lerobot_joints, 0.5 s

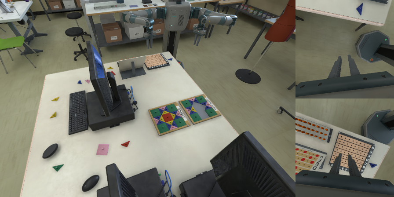R joints 99 62 -91 112 -83 94 22, 540 -362 178, 0 1 -100, -48 88 1, 26. L joints 94 43 -84 127 98 -95 31, 475 179 178, 0 0 -100, -80 -60 0, 26. Torso joints 589. Base. Camera 1957 -420 959, -65 2 -76, 3 100 0
{"right_j1.pos": 98.7, "right_j2.pos": 61.9, "right_j3.pos": -91.1, "right_j4.pos": 112.2, "right_j5.pos": -83.5, "right_j6.pos": 94.2, "right_j7.pos": 21.8, "right_grip.pos": 20, "left_j1.pos": 94.5, "left_j2.pos": 43.0, "left_j3.pos": -84.1, "left_j4.pos": 126.8, "left_j5.pos": 97.6, "left_j6.pos": -95.3, "left_j7.pos": 31.2, "left_grip.pos": 20, "t1.pos": 588.7, "forward.pos": 0.0, "left.pos": 0.0, "turn_left.pos": 0.0}

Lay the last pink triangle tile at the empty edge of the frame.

{"right_j1.pos": 98.7, "right_j2.pos": 61.9, "right_j3.pos": -91.1, "right_j4.pos": 112.1, "right_j5.pos": -83.5, "right_j6.pos": 94.1, "right_j7.pos": 21.8, "right_grip.pos": 20, "left_j1.pos": 94.5, "left_j2.pos": 42.9, "left_j3.pos": -84.1, "left_j4.pos": 126.8, "left_j5.pos": 97.6, "left_j6.pos": -95.4, "left_j7.pos": 31.2, "left_grip.pos": 20, "t1.pos": 588.7, "forward.pos": 16.7, "left.pos": -127.7, "turn_left.pos": 2.1}
